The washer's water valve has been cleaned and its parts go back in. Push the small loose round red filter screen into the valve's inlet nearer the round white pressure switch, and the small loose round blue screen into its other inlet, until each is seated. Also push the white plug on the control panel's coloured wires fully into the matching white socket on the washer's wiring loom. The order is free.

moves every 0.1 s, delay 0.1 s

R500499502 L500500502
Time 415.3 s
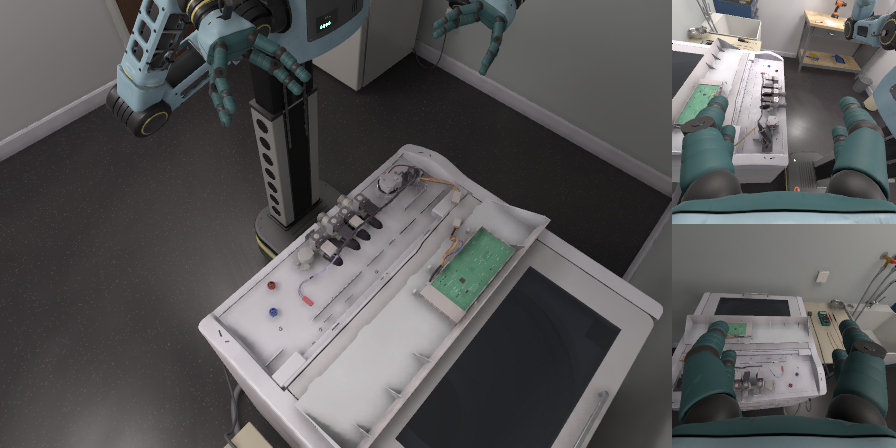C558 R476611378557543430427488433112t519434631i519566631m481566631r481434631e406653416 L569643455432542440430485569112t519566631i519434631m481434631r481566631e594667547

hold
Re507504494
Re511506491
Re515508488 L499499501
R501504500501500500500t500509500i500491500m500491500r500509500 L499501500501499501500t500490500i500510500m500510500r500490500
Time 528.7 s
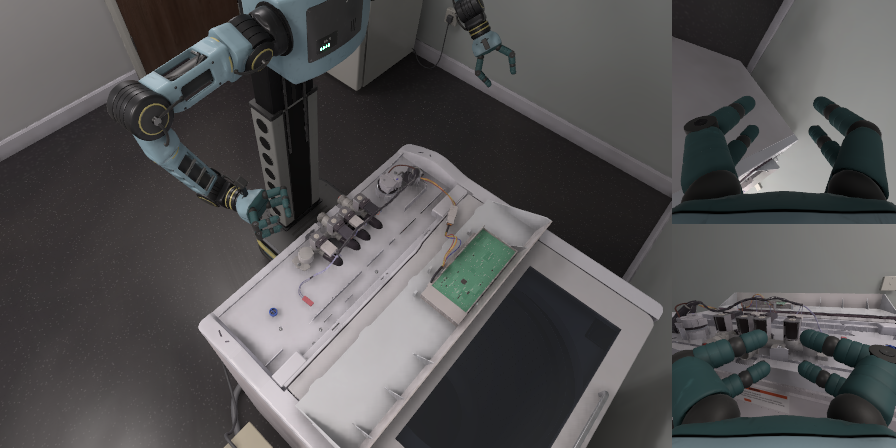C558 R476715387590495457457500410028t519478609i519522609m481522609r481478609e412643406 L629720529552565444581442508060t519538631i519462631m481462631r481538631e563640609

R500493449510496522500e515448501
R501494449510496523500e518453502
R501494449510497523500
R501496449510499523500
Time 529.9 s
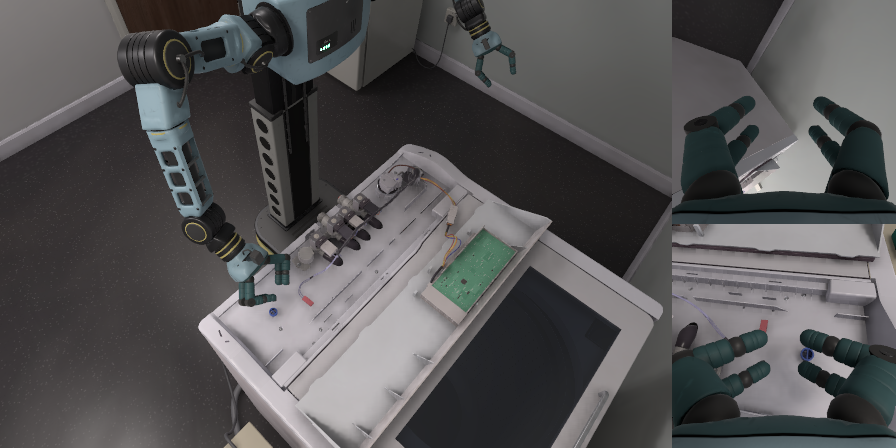C558 R476718343565564458444502417028t519478609i519522609m481522609r481478609e428618405 L630720529552565444581442508060t519538631i519462631m481462631r481538631e563640609

R500504478505508510500
R500503485504506507500
R499501491
R499500494501502503500
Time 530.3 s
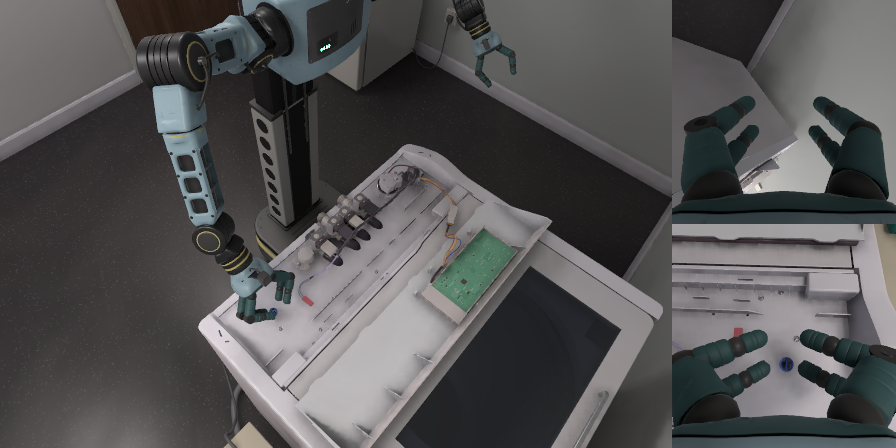C558 R476719335553573457436501423028t519478609i519522609m481522609r481478609e437617402 L630720529552565444581442508060t519538631i519462631m481462631r481538631e563640609

R499500497
R499500498500501501500
hold
hold
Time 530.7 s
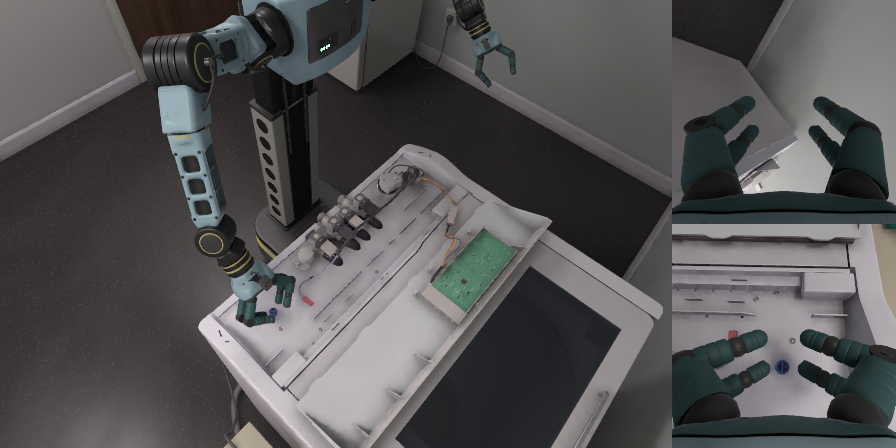C558 R476720334551574456435500424028t519478609i519522609m481522609r481478609e439617401 L630720529552565444581442508060t519538631i519462631m481462631r481538631e563640609

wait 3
R499499502
hold
R500499502
hold
hold
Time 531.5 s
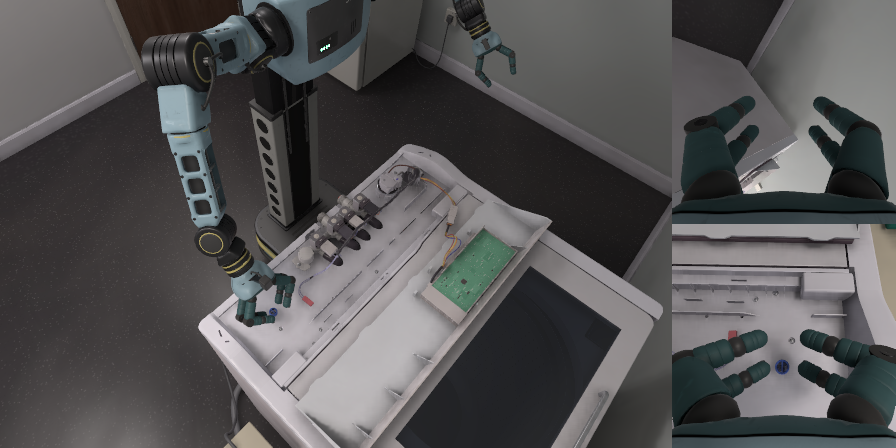C558 R475719334551574456435500424028t519478609i519522609m481522609r481478609e439616402 L630720529551565444581442508060t519538631i519462631m481462631r481538631e563640609

hold
R499506502
R500512503
R500514503
R499512502
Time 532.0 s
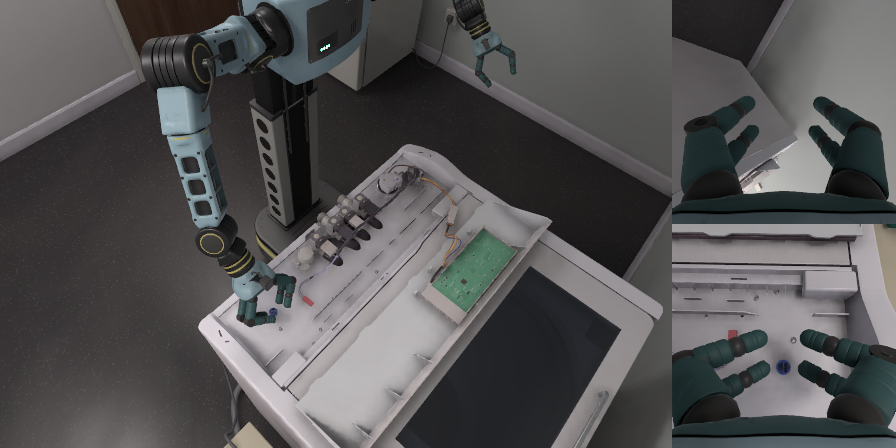C558 R476721334551574456435500424028t519478609i519522609m481522609r481478609e438618401 L630720529551565444581442508060t519538631i519462631m481462631r481538631e563640609

R499508502
hold
hold
hold
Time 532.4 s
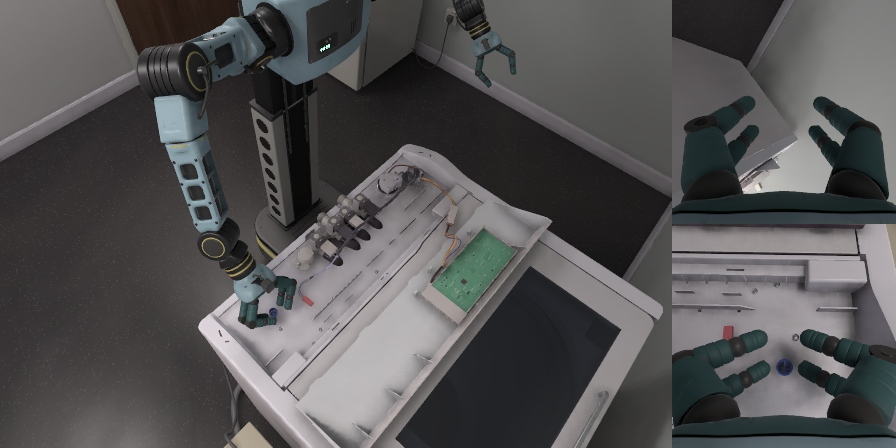C558 R476724334551574456435500424028t519478609i519522609m481522609r481478609e436620400 L630720529551565444581442508060t519538631i519462631m481462631r481538631e563640609

hold
Rt500505500i500495500m500495500r500505500
hold
Rt500505500i500495500m500495500r500505500
Rt500505500i500495500m500495500r500505500
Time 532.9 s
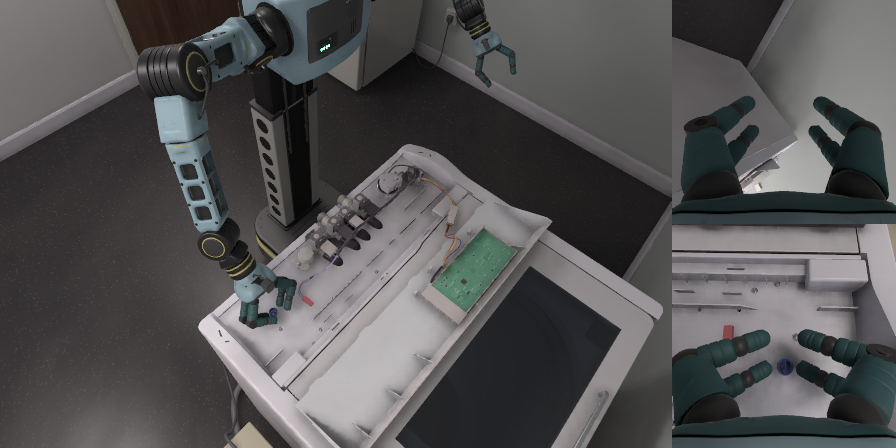C558 R476724335551574456435500424021t519482609i519519609m481519609r481481609e436620400 L630720529552565444581442508060t519538631i519462631m481462631r481538631e563640609

Rt500505500i500495500m500495500r500505500
Rt500505500i500495500m500495500r500505500
Rt500505500i500495500m500495500r500505500
Rt500505500i500495500m500495500r500505500
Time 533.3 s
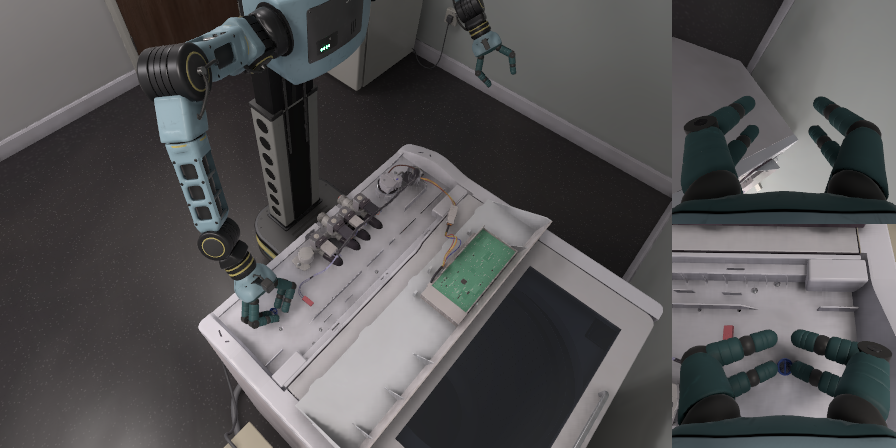C558 R476724335551574456435500424010t519488609i519513609m481513609r481486609e436620400 L630720529551565444581442508060t519538631i519462631m481462631r481538631e563640609

Rt500505500i500495500m500495500r500505500
Rt500505500i500495500m500500499r500500499
Rt500504500i500495500m500500499
Rt500500499i500499499m500496497r500504497
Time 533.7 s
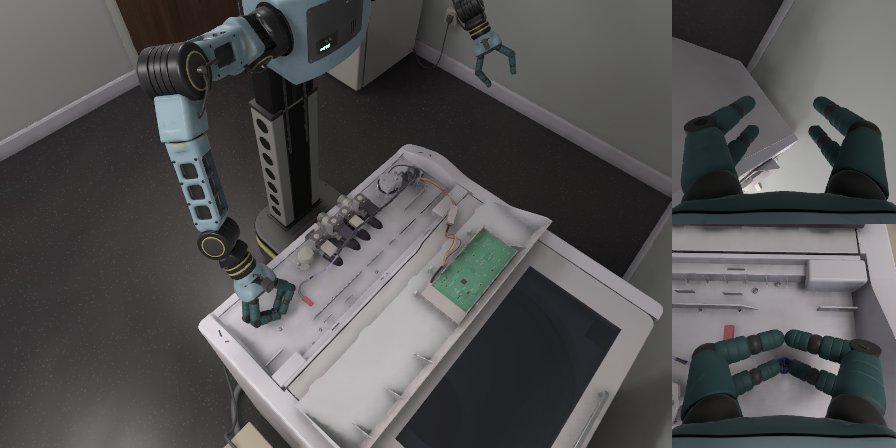C558 R476724335551574456435500424000t519493609i519508609m481512610r481488611e436620400 L630720529552565444581442508060t519538631i519462631m481462631r481538631e563640609

Ri500499498
Rt500500498
hold
hold
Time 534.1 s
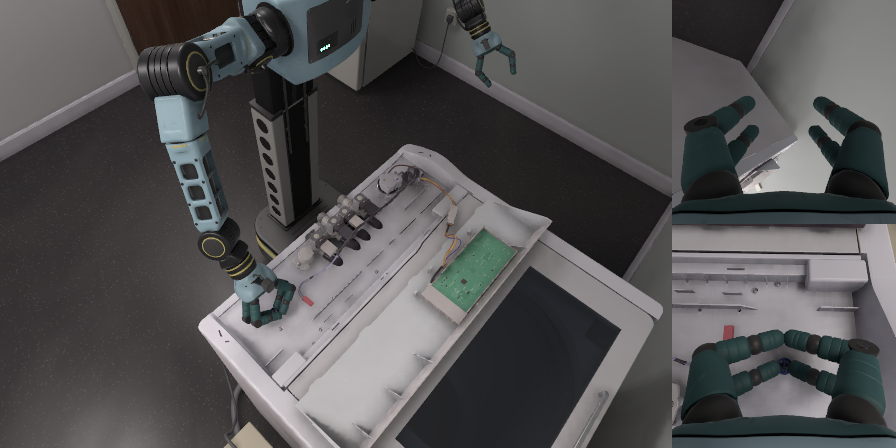C558 R476724335551574456435500424000t519493608i519507608m481512610r481488610e436620400 L630720529551565444581442508060t519538631i519462631m481462631r481538631e563640609

R499488503500499499500e505490503
R499478508499497497500e503483508
R498476517496493493500e491484511
R498482527494489488500e478494511
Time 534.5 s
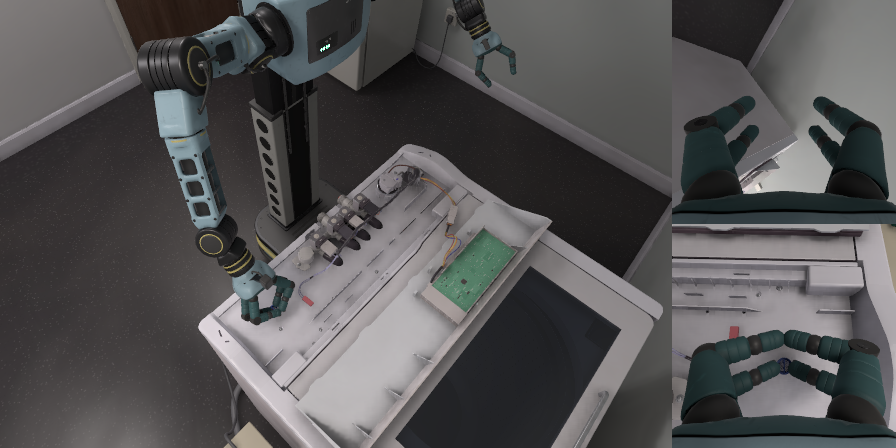C558 R476721336553573457436500423000t519493608i519507608m481512610r481488610e437618401 L630720528552565444581442508060t519538631i519462631m481462631r481538631e563640609

R498489534492486485500
R498493537492484483500
R498495538492483483500
R499495538492482483500
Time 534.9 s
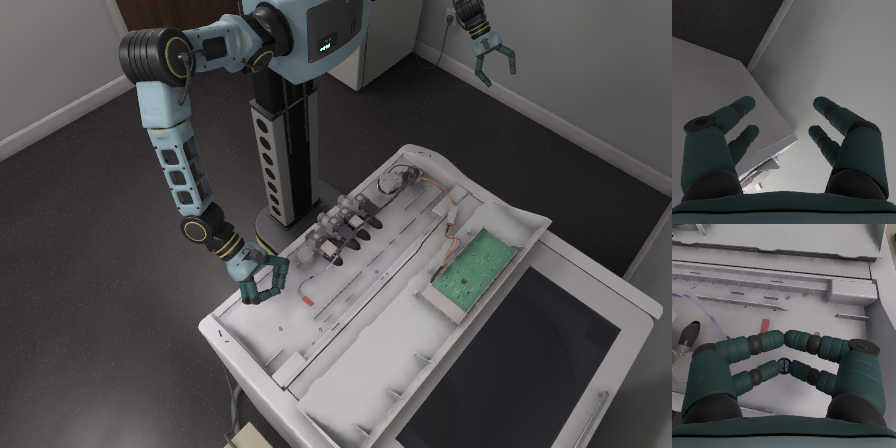C558 R476716346569560460449502414000t519493608i519507608m481512610r481488610e429617405 L629720529552565444581442508060t519538631i519462631m481462631r481538631e563640609

R499495538492483483500
R499495539491483482500
R498496541491486481500
R497499543491490479500
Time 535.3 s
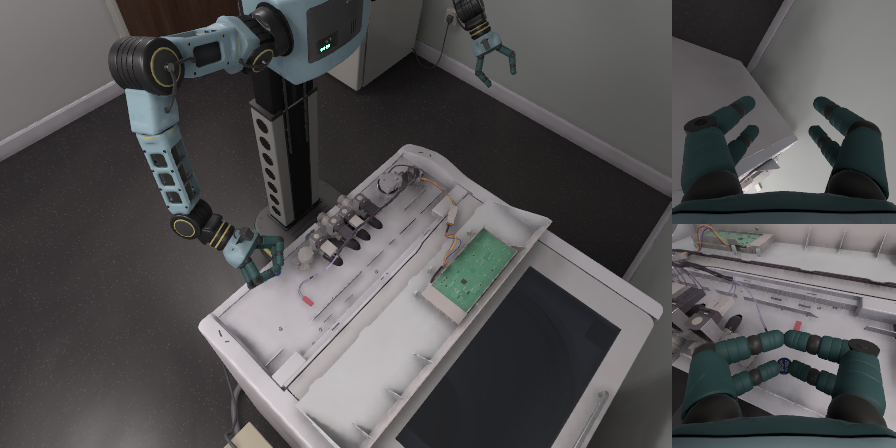C558 R476714358586542470466502406000t519493608i519507608m481512610r481488610e423621406 L630720529551565444581442508060t519538631i519462631m481462631r481538631e563640609

R496502544492495478500
R496504545492499476500
R496505545493502476500
R496506546493503475500
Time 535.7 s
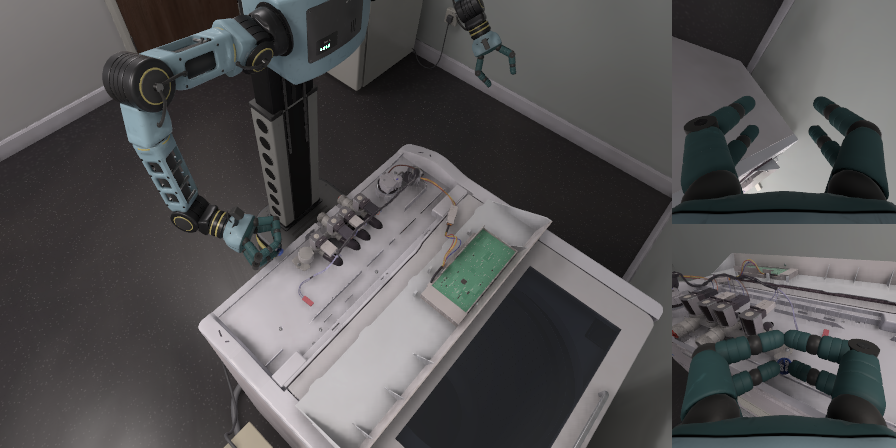C558 R475715374595513471471500404000t519493608i519507608m481512610r481488610e415633406 L629720529551565444581442508060t519538631i519462631m481462631r481538631e563640609

R496506546493503476500
R497506544493504476500
R502504539492506477500
R508502533491509479500
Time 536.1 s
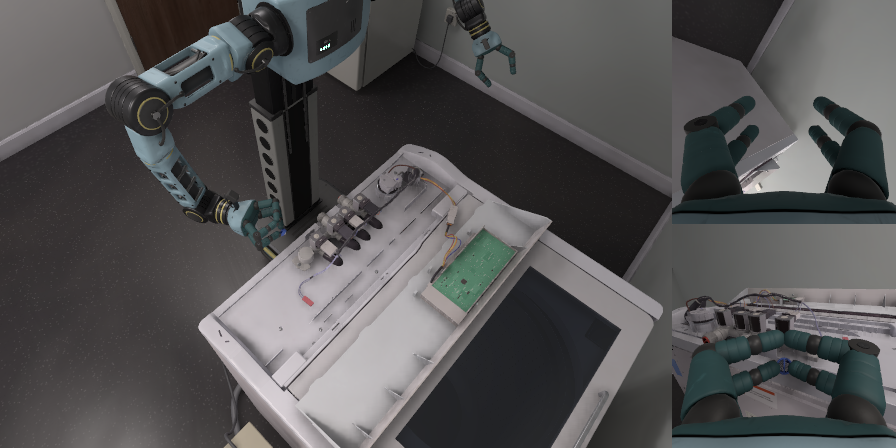C558 R475716387594489468467500405000t519493608i519507608m481512610r481488610e411644407 L629720529551565444581442508060t519538631i519462631m481462631r481538631e563640609

R514500528490512480500
R517499524489514482500
R518498523489514482500
R518498522490514482500
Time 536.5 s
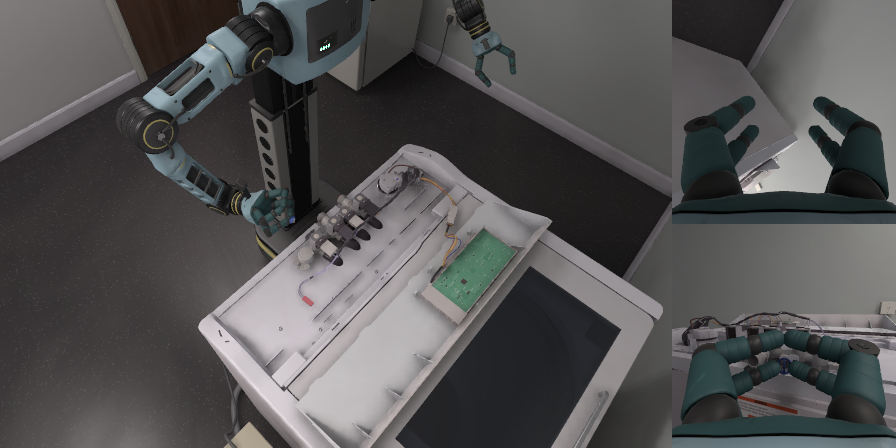C558 R479715396584465458455498411000t519493608i519507608m481512610r481488610e409661410 L629720529551565444581442508060t519538631i519462631m481462631r481538631e563640609

R518498521490514482500
R518498520490514483500
R517498518491513485500
R514498515493511488500
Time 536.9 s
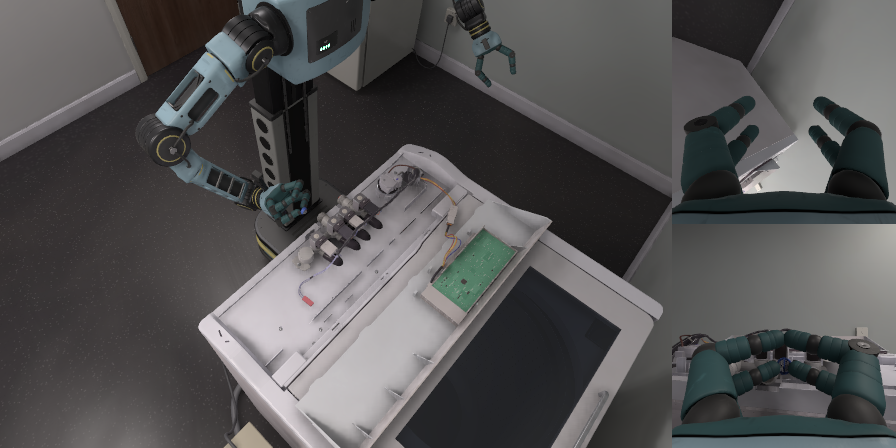C558 R484714402567444452441498420000t519493608i519507608m481512610r481488610e410677416 L630720529551565444581442508060t519538631i519462631m481462631r481538631e563640609

R510498511495508491500
R506499508496505494500
R503499505498503496500
R502500503
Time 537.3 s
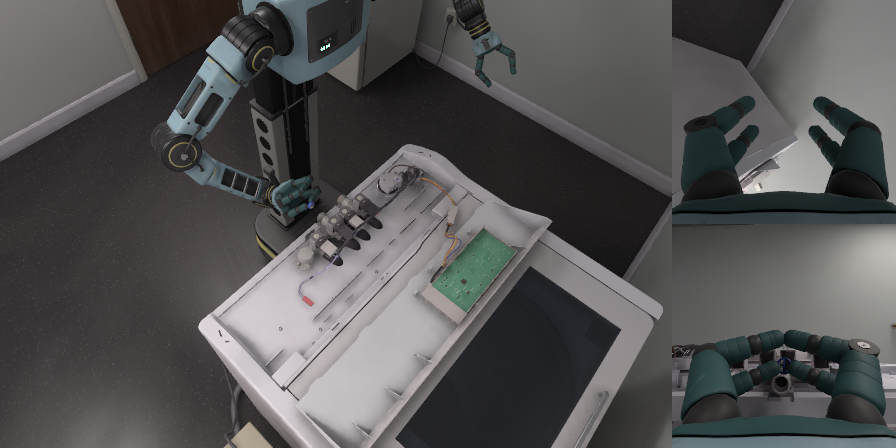C558 R488714406556434450433500426000t519493608i519507608m481512610r481488610e414688421 L630720529551565444581442508060t519538631i519462631m481462631r481538631e563640609

R501500502499501498500
hold
hold
hold
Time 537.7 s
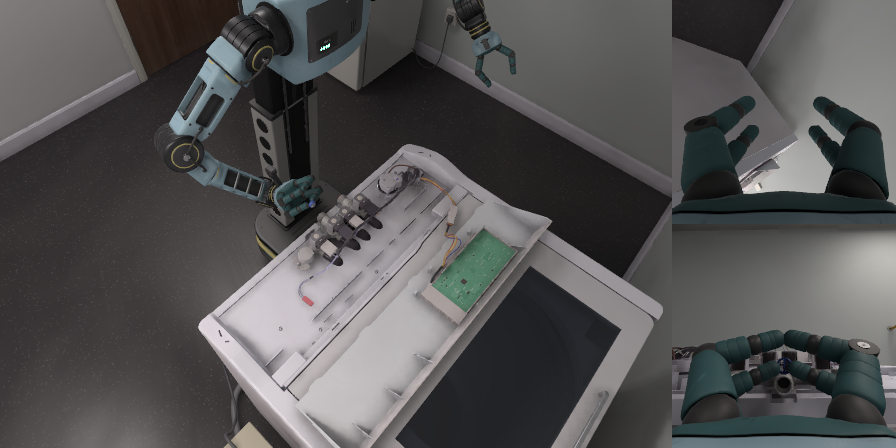C558 R488714406555433450432500426000t519493608i519507608m481512610r481488610e414689422 L630720529551565444581442508060t519538631i519462631m481462631r481538631e563640609

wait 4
R499500499
hold
hold
hold
R501506500
R503512499
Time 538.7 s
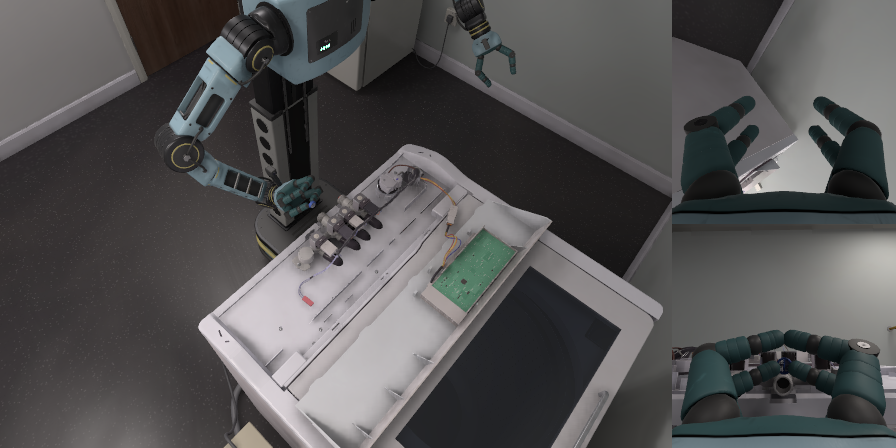C558 R488714406555433450432500426000t519493608i519507608m481512610r481488610e414689422 L630720529551565444581442508060t519538631i519462631m481462631r481538631e563640609

R504517498
R504517497
R505513496
R506509495
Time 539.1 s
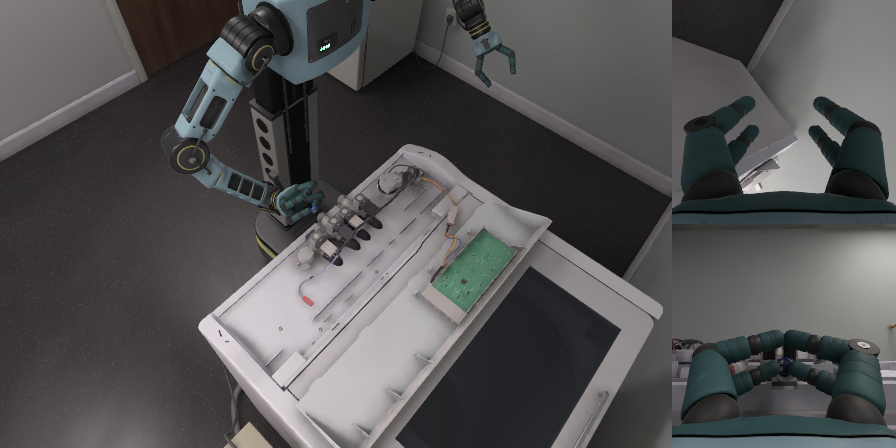C558 R490719405555433450433500426000t519493608i519507608m481512610r481488610e416693424 L630720529551565444581442508060t519538631i519462631m481462631r481538631e563640609

R505504495
R504502496
R503500497
R502500498
